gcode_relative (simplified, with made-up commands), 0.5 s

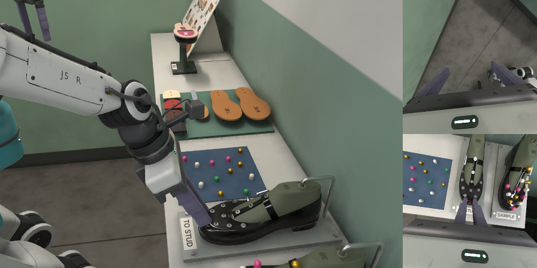R 237 -549 63, 32 -28 -90, -65 -76 0, 16. L 484 471 139, 0 0 -100, 0 -100 0, 128. Camera -99 -832 522, 64 54 -55, 64 -76 0

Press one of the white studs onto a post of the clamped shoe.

T1 G91 G1 X-3.1 Y5.3 Z11.1 A0.4 B0.3 C0.0 S21.0
T2 G91 G1 X-0.1 Y0.0 Z0.0
